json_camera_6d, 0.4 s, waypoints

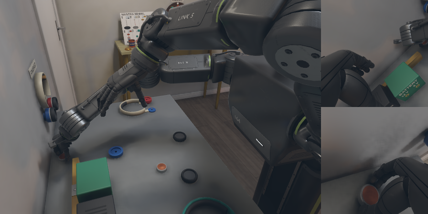R -354 175 818, -4 88 47, -77 -32 55, 39, tips 13 14 104, 20 67 106, 5 66 105, -8 34 55, -18 32 50. L -89 -2 549, 0 86 51, 97 -12 20, 81, tips 13 10 103, 18 -89 104, 3 -90 105, -11 -90 102, -24 -88 86. Base. Camera 587, 0 -86 -51
{"right": {"position": [-0.354, 0.175, 0.818], "rotation": [-0.634, 0.338, -0.695, -0.772, -0.325, 0.547], "gripper": 0.039, "thumb": [0.013, 0.014, 0.104], "index": [0.020, 0.067, 0.106], "middle": [0.005, 0.066, 0.105], "ring": [-0.008, 0.034, 0.055], "little": [-0.018, 0.032, 0.050]}, "left": {"position": [-0.089, -0.002, 0.549], "rotation": [-0.228, -0.497, 0.837, 0.974, -0.118, 0.195], "gripper": 0.081, "thumb": [0.013, 0.010, 0.103], "index": [0.018, -0.089, 0.104], "middle": [0.003, -0.090, 0.105], "ring": [-0.011, -0.090, 0.102], "little": [-0.024, -0.088, 0.086]}, "base": [0.000, 0.000, 0.000]}

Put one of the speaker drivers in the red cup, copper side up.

{"right": {"position": [-0.354, 0.179, 0.820], "rotation": [-0.634, 0.336, -0.696, -0.772, -0.327, 0.545], "gripper": 0.036, "thumb": [0.013, 0.016, 0.104], "index": [0.020, 0.063, 0.106], "middle": [0.005, 0.062, 0.105], "ring": [-0.008, 0.034, 0.056], "little": [-0.018, 0.033, 0.050]}, "left": {"position": [-0.089, -0.002, 0.549], "rotation": [-0.228, -0.496, 0.838, 0.974, -0.118, 0.195], "gripper": 0.081, "thumb": [0.013, 0.010, 0.103], "index": [0.018, -0.089, 0.104], "middle": [0.003, -0.090, 0.105], "ring": [-0.011, -0.090, 0.102], "little": [-0.024, -0.088, 0.086]}, "base": [0.000, 0.000, 0.000]}
